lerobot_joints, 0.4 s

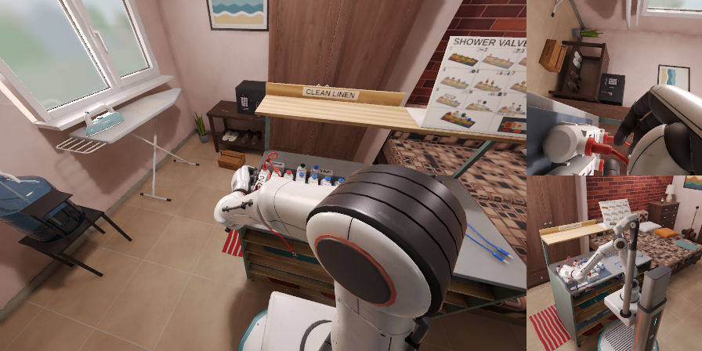R joints -55 12 127 -123 58 60, 550 322 968, 69 -49 -53, 64 76 13, 10, tips 24 45 155, 25 90 156, 9 61 100, -14 57 88, -30 56 80. Torso joints 470. Base. Head 14 43. Camera 21 177 1541, 71 17 -69, 23 -97 0
{"j1.pos": -55.2, "j2.pos": 12.3, "j3.pos": 127.4, "j4.pos": -122.9, "j5.pos": 58.3, "j6.pos": 60.0, "grip.pos": 7, "thumb_x.pos": 24.4, "thumb_y.pos": 44.5, "thumb_z.pos": 155.3, "index_x.pos": 24.7, "index_y.pos": 89.8, "index_z.pos": 156.1, "middle_x.pos": 8.7, "middle_y.pos": 61.5, "middle_z.pos": 99.7, "ring_x.pos": -13.8, "ring_y.pos": 56.9, "ring_z.pos": 88.4, "little_x.pos": -30.4, "little_y.pos": 56.0, "little_z.pos": 79.7, "t1.pos": 469.6, "forward.pos": 0.0, "left.pos": 0.0, "turn_left.pos": 0.0, "pan.pos": 13.5, "tilt.pos": 43.4}

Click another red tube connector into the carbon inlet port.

{"j1.pos": -55.4, "j2.pos": 12.1, "j3.pos": 127.3, "j4.pos": -122.4, "j5.pos": 58.3, "j6.pos": 59.6, "grip.pos": 14, "thumb_x.pos": 24.3, "thumb_y.pos": 36.7, "thumb_z.pos": 154.2, "index_x.pos": 24.2, "index_y.pos": 93.9, "index_z.pos": 156.5, "middle_x.pos": 8.8, "middle_y.pos": 61.4, "middle_z.pos": 105.5, "ring_x.pos": -13.8, "ring_y.pos": 57.1, "ring_z.pos": 92.4, "little_x.pos": -30.5, "little_y.pos": 56.0, "little_z.pos": 83.1, "t1.pos": 469.7, "forward.pos": 0.0, "left.pos": 0.0, "turn_left.pos": 0.0, "pan.pos": 13.5, "tilt.pos": 43.4}
